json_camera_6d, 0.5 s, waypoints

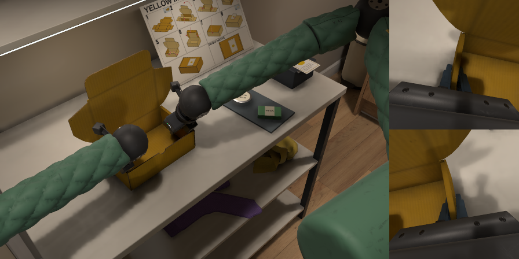R -62 -6 1188, -31 32 89, 74 -51 44, 10. L -234 100 1076, -39 33 86, 74 -44 50, 14. Camera 841, -3 -72 -69
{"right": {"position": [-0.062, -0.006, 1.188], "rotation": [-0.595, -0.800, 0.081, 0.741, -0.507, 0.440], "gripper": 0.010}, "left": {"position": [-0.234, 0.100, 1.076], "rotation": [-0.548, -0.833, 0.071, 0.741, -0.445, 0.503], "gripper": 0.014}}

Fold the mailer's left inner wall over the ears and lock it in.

{"right": {"position": [-0.063, 0.002, 1.200], "rotation": [-0.582, -0.812, 0.041, 0.750, -0.517, 0.412], "gripper": 0.007}, "left": {"position": [-0.234, 0.113, 1.090], "rotation": [-0.544, -0.836, 0.071, 0.741, -0.439, 0.508], "gripper": 0.007}}
